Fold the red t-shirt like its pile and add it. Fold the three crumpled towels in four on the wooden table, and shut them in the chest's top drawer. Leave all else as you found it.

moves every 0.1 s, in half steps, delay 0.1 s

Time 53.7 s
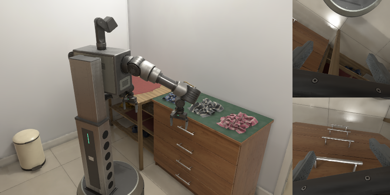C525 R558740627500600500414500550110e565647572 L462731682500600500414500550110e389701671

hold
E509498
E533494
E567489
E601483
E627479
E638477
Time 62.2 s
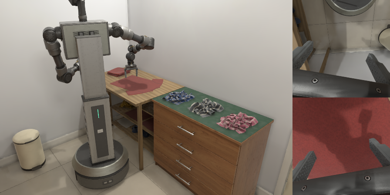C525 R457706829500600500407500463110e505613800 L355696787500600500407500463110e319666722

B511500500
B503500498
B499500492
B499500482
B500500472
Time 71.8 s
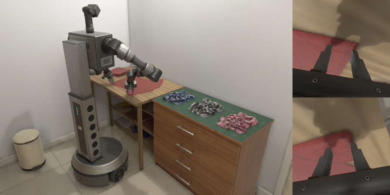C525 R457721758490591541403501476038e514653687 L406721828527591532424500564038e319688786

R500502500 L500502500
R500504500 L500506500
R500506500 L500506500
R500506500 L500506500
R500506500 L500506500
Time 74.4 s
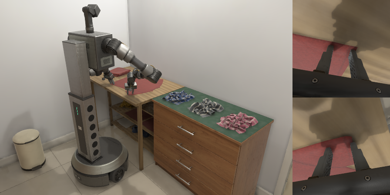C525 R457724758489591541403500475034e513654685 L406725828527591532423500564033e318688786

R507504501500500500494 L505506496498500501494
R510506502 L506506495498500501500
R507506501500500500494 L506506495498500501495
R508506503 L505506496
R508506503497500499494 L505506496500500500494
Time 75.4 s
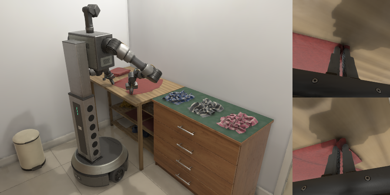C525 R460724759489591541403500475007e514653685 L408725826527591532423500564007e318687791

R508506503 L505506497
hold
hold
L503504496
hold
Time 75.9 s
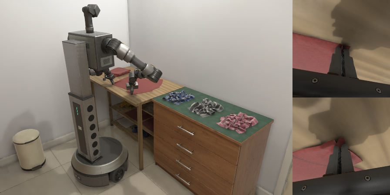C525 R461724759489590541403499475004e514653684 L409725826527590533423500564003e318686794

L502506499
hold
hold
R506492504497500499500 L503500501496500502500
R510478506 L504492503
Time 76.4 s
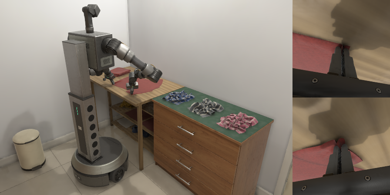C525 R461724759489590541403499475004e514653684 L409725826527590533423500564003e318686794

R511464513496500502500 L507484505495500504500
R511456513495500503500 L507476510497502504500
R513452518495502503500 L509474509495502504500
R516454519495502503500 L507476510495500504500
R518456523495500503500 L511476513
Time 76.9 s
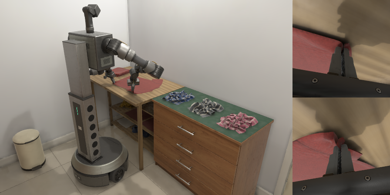C525 R464715762488592538403498476004e518647692 L410720827525592529424500565003e325689786

R521458525495498503500 L511478514497500504500
R523460529495500504500 L512480516495500504500
R524464531 L511482514495500504500
R525468533497500504500 L514482515497500504500
R527470533495500503500 L515482517497500504500
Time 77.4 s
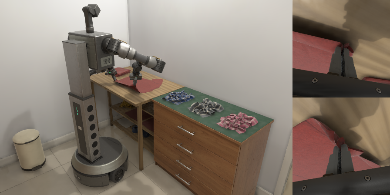C525 R469705769486593535403494476004e522638701 L413715831522594526424500564003e335690786

R529472537495500503500 L516484519495500503500
R532476538496500502500 L514488520495500503500
R531482536497500504500 L516490519497500504500
R531484536497500504500 L516490519497500504500
R533486540497500504500 L519492520497500504500
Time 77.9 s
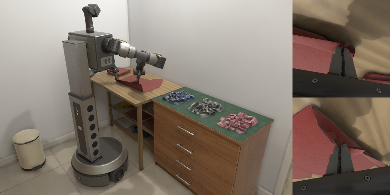C525 R477698778483593532403490476004e524631707 L417711835519596522424500564003e344689788

R533490542496500502500 L519494520495500503500
R533496542496500502500e500482527 L517498521495500504500
R535500541496500502500 L517500521
R534506539497500504500 L517502521497500504500
R533508540497500504500 L517502521495500503500e536492505
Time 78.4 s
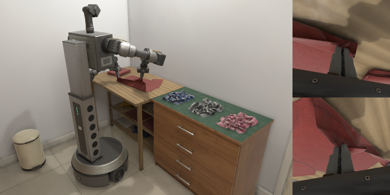C525 R485696788481594528404487477004e524627714 L422710840516597519424500565003e352688792

R533510540496502502500 L517504521495500504500e536492505
R532512538495502503500 L517506521497500504500e532492507
R533518535495500503500 L516508519497500504500
R531524536497500504500 L516510519496500502500
R528530535497500504500 L515514517496500502500
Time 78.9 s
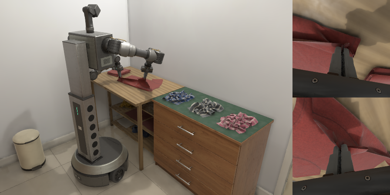C525 R494699798478594525404483477004e521626722 L426711846513598515424500564003e361685794

R526532532496500502500 L512516516495500504500
R526534530496500502500 L512518516495500504500
R525538528496500502500 L511520514
R520542524497500504500 L511520513496500502500
R517544521497502504500 L509522509495500504500
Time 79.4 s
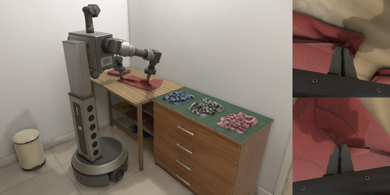C525 R501708806475594522405480478004e516627733 L430716850510599512424500564003e366683797

R515546517495502503500 L509522509495500504500
R514548515495500503500 L506524508497500504500
R511538513 L503520507496500502500
R506528508498500501500 L502514504
R503514501 L501506502498500501500
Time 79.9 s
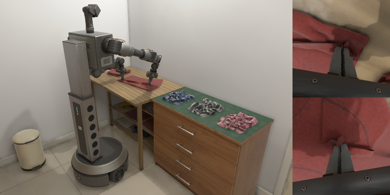C525 R504720811472594519405476479004e506630745 L431722852507599508423500564003e369682799

R502504499
L500500500
hold
hold
hold
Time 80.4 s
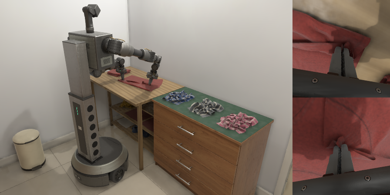C525 R505721811472594518405476479004e504631747 L432723853507600507423500564003e369681799

hold
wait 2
Le506498495
hold
R496492497 L499494498
R495478494 L498486496502500499500
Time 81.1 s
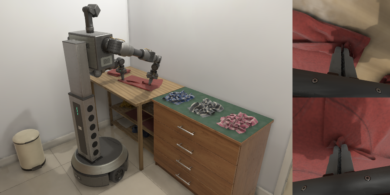C525 R505721811472594518405476479004e504631747 L432722853507600507423500564003e370681799

R493462490502500499500 L496476495505500497500
R489452486504500498500 L494470492506500495500
R484448481504500498500 L491468491506500495500e496508482
R483448479504500498500 L490470489506500495500
R483454479 L490474489506500495500
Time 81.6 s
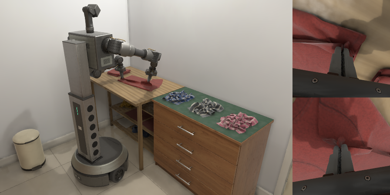C525 R502711808474594520405478479004e512629737 L430716851510599512423500564003e369682796

R482458477503500501500 L488478488505500496500
R480462476503498501500e524486466 L487482486505500496500
R479466475504498498500 L489486486506500495500
R477468476 L487490482507500497500
R478472473504500498500 L485494483505500497500
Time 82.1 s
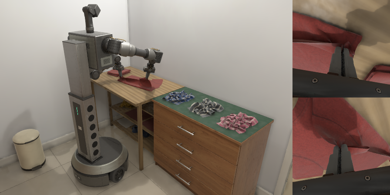C525 R497700802475594523405480478004e519626728 L427711847514597517423500564003e365685791

R477474471505500497500e518492464 L482498482505500496500
R473476467506500495500e521482465 L483500479505500496500
R469476464506500495500e519482466 L479500475505500496500
R468478462506500495500 L478500473505500496500
R468484462507500497500 L476500474
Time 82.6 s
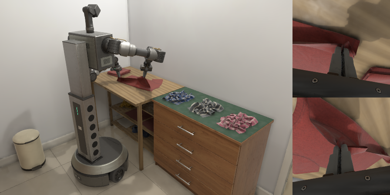C525 R490694794479594527404485477004e524623719 L423710842518596521423500564003e359688786

R469490464505500496500 L479502475504500498500
R469500464505500496500 L479506475504500498500
R467512463505500496500 L479514475
R466526461505500497500 L476522474
R468534462505498497500 L478530473
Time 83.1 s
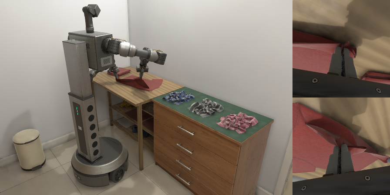C525 R482694784483593532403490476004e526625711 L417712835520595524423500564003e350690781

R475534467505500496500 L482528477
R482528476505500496500 L485524483
R496512495500500500500 L496510495498500501500
R511496514492500506500 L506496508496500502500
R525486533489500510500 L515488517495500503500
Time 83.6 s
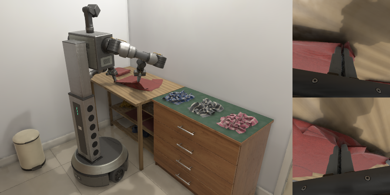C525 R478700779484593534403492476004e525631705 L414717831519595523423500564003e343691777

R532488538487500511500 L517490521495500504500
R533496540487500511500 L515494517495500504500
R532506538488500508500 L511496514495500504500
R529514537490500507500 L508498512495500504500
R527520533490500507500 L507498510495500504500
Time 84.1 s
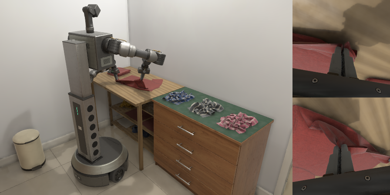C525 R486699788476594524404481477004e524627714 L417715836516597519423500564003e352690780

R526524532491500509500 L509500509495500504500
R527528529492500506500 L509500509494500505500
R525530528492500506500 L507502510494500505500
R522530527492500506500 L506502508492500506500
R520534524492500506500 L506504508492500506500
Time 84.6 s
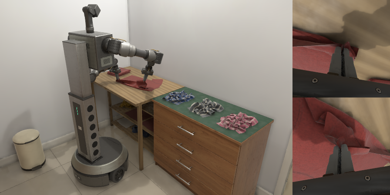C525 R492706796469594516406472479004e520627725 L419716838511598514423500564003e357688783

R519538522492500506500 L509504509492500506500e529492510
R517544521492500506500 L506508508493500508500e529492508
R517544521494500505500 L506508508494500505500e527490509
R512540516494502505500 L506506508494500505500e520492510
R510530511495502503500 L503504507495500504500
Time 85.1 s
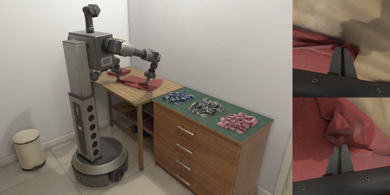C525 R497717802463592510408465481004e511629739 L421717840506600507423500564003e364686786

R504518505
R503506501 L500502500
hold
hold
hold
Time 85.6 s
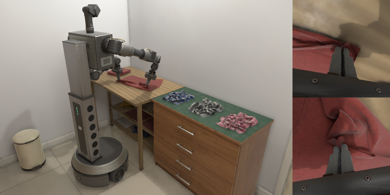C525 R498720803463592508408465482004e506630744 L422718841504600506423500564003e366685787

hold
hold
R502500504 L500498500500500500510
R505500506502500499510 L498498501499502498513
R506500508502498499504 L499500503
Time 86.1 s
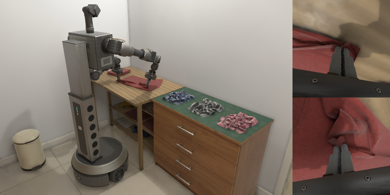C525 R498720803463592509408464482004e506630745 L422718841504600506423500564003e366685787

R509500509502500499522 L498500505501500497526
R508500512504500498500 L500498509504500498500
R507498510504500498530 L499498512505500497508
R505498506 L500498509505500496500
R504498505501500497500 L499500507
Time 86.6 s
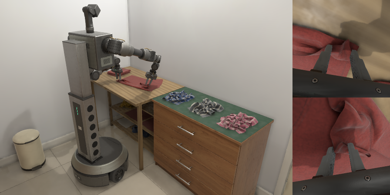C525 R500720805464593511408466481035e505629747 L421718843507599508423500564038e365686787

L500500504
hold
hold
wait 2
R501498502 L501498502502500499500
R507488510505500497500 L507492510505500497500
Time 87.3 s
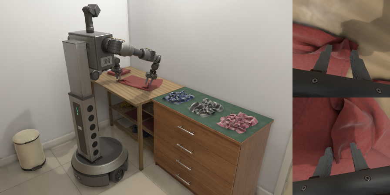C525 R500720806465593511408467481036e505629747 L422718844508599508423501564038e365686787

R513478518510500493503 L513486518510500493500
R519464520513500489500 L521476525513500489500
R519456517515500486500 L525466528515500486500
R514448511521502483500e554482436 L526458530516500488500
R509446505523502482500 L522454527513500489500
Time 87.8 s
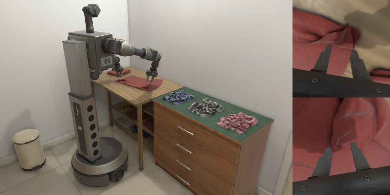C525 R504713810471594519406475478039e510627741 L425713849515597517423500564038e364685790

R507442501523500482500 L520448524513500489500
R507444501521500483500 L519448520513500489500
R505452502518500487500 L513454518509500491500
R503466501513500489500 L508466512506500495500
R500482500 L504482505
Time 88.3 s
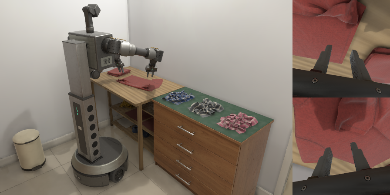C525 R506699810486592536403494476039e521623726 L430701855523593527423500564038e366684794

R500494500 L501494502502500499500
hold
L500500500
R498500496500500500494 L498500496500500500494
R493502477499500503500 L487504482
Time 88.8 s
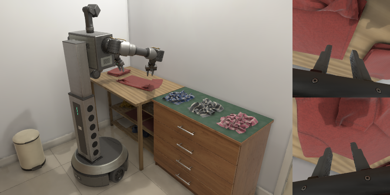C525 R506697811488591539403497476039e522622724 L431698855524593529423500564038e367684794

R489506454495498504484 L472510465500500500485
R483512433494498505500 L457516448
R479518419494500505491 L450522438500500500490
R474526415494500505500 L447532437498500501500
R474530419494500505494 L452538441496500502494
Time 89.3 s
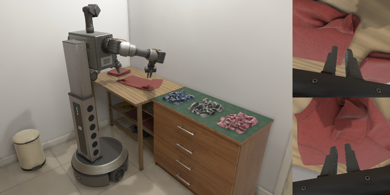C525 R503699798485592535403493476014e525624715 L423701846524593529423500564013e359688786

R475538421495500504500 L455546448e447512450
R476544427495500504495 L460550455497500504495
R480540441e501514457 L469544464
R485530460 L480532476496500502500
R490516480498498501500 L490518489
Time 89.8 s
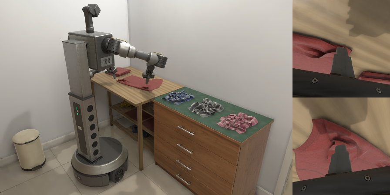C525 R497709779482593532403489476000e526629700 L412712833522594527423500564000e344691775

hold
hold
hold
R503500510501504497510 L501510506500500500510
R503500521503510492514 L503520510500500500513
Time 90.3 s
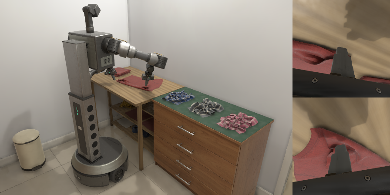C525 R496711777481593531404488476000e526630699 L411715831522594526423500564000e343691773

R504502531502514486500 L506528517
R505502538503516483509 L509528522503500501513
R507502541503516488500 L513520527
R505502542501516493506 L516508528500500500500
R505502542499516498500 L521500530
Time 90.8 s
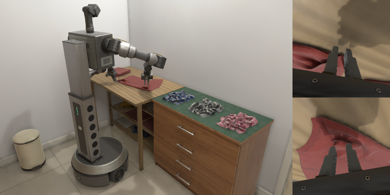C525 R497711784494594534401499487021e524632705 L413721836522594527423499564014e341690779

R507504541500516500506 L524500531
R507504543500516500500 L526500536
R507504541500514500500 L525500537
R508504539500514500500 L525500537
R508508534502516499500 L524500535
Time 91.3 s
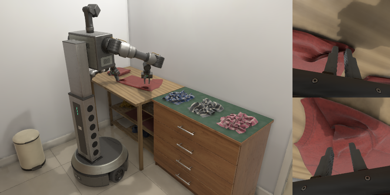C525 R499712795500594534400499501033e521633716 L419721845522594526423500564014e348689785

R509510533502516499500 L523502533
R510512531500514500500 L523504533
R510510531500514500500 L524504535
R509512527499514498500 L521502534
R506514522499514498500 L520500532
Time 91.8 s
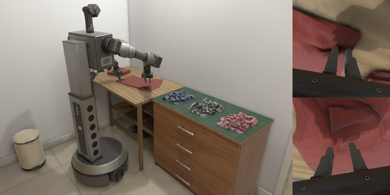C525 R501715804504594534401499514033e517635723 L425722854522594526423500564014e354687793

R505516515500512500500 L521498530502500499503
R505516511 L522490527504500498500
R503518507500504500500 L523482524
R501520506500504500500 L523472524503500496500
R503520505e495504507 L522470523503500496503
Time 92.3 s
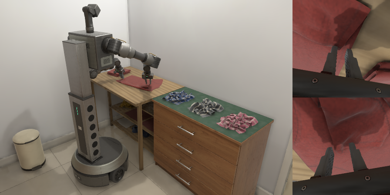C525 R503719808507594533402500522033e514638727 L431720861522593528423499564017e359684800

R502516504502502499500 L518472518
R501510502 L511480510
L506488504
hold
R500500500
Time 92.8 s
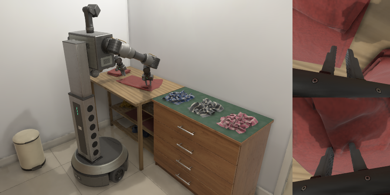C525 R503723809508594534403500524033e513639728 L435714865524593529423500564020e364682803

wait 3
R501500502
R502502504
R500502504498500501497
R499502503498500501508
R499500503500500500507
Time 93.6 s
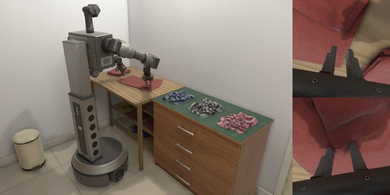C525 R503723809508594534403500524033e512639728 L435714865524593529423500564020e364682803

R501502502
R501502502500500500508
hold
hold
R500500500499502498490
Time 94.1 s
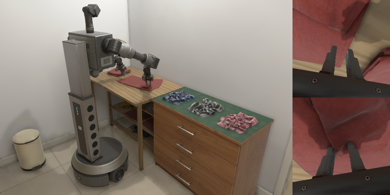C525 R503724810508594533403500524028e512639729 L435714865524593529423500564020e364682803

R500500500499500498490
R500500500500500500491
R502498499500500500491
R500500500500500500495
R500500500
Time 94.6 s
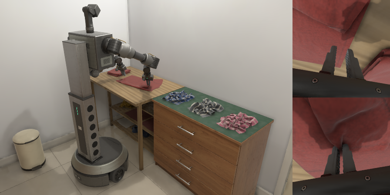C525 R503724810509594533403500524008e512639729 L435714865524593529423500564020e364682803

hold
hold
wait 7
R502496504
R503492510
R505490515
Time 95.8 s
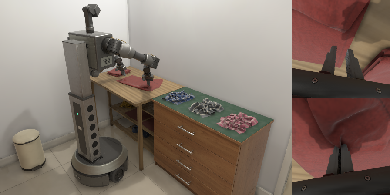C525 R503724810508594533403500524003e512639730 L435714865524593529423500564020e364682803

R509494518
R510498520
R510500520
R508502516
R505502511
